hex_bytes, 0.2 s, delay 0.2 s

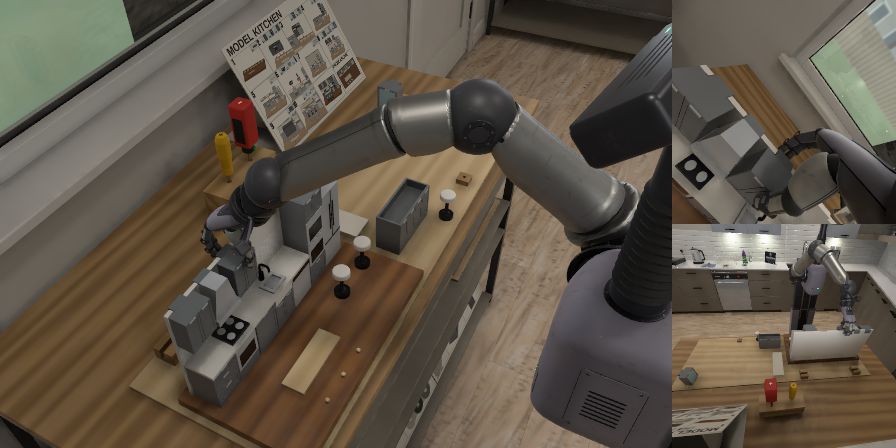R -197 754 718, 4 100 0, -87 4 49, 55, tips 13 5 105, 20 73 105, 5 73 105, -8 35 52. Base. Camera 993, -3 69 72, 100 4 0

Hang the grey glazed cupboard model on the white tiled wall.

7F97FD780800800800518800800800800800800800800800800800800800800800
